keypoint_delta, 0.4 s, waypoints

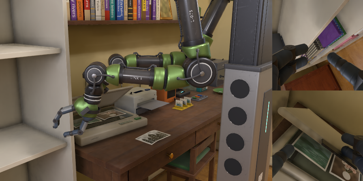R -233 347 1279, -60 59 55, 25 -51 82, 76, tips 0 -47 146, 12 46 147, -12 46 147. L -261 375 955, -77 64 0, 64 77 0, 31, tips 0 24 146, 12 -23 147, -12 -23 147. Camera 546, 0 24 97, 100 0 0

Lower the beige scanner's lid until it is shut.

R519539484477481476504539480t500500500i500500500m500497499 L500500500t500501501i500500500m500500500
